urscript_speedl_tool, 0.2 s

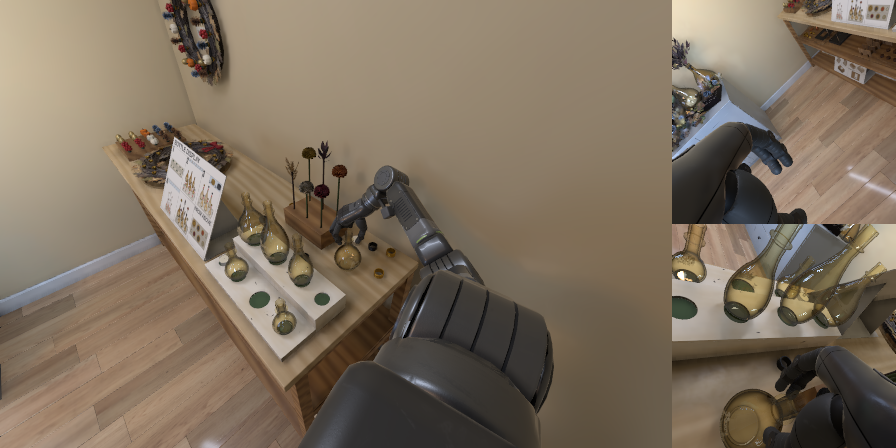R 41 572 618, 0 100 0, -100 0 2, 38, tips 15 22 124, 23 75 125, 6 75 125, -10 40 65, -21 39 59. L -557 264 -156, 0 100 0, 57 0 -82, 44, tips 15 -17 124, 24 -77 125, 6 -76 125, -10 -40 66, -21 -39 59. Base. Head -57 40. Camera 1489, 0 64 77, 100 0 0

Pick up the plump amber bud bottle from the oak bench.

speedl(in_tool([-0.001, -0.002, 0.010, 0.00, 0.00, 0.00]), a=5) # right
rq_move(141) # right
set_thumb([0.000, 0.000, 0.000]) # right
set_index([0.000, 0.000, 0.000]) # right
set_middle([0.000, 0.000, 0.000]) # right
set_ring([0.000, 0.000, 0.000]) # right
set_little([0.000, 0.000, 0.000]) # right
speedl(in_tool([0.000, 0.000, 0.000, 0.00, 0.00, 0.00]), a=5) # left
rq_move(138) # left
set_thumb([0.000, 0.000, 0.000]) # left
set_index([0.000, 0.000, 0.000]) # left
set_middle([0.000, 0.000, 0.000]) # left
set_ring([0.000, 0.000, 0.000]) # left
set_little([0.000, 0.000, 0.000]) # left
set_base([0.000, 0.000, 0.00])
set_head([0.00, 0.00])
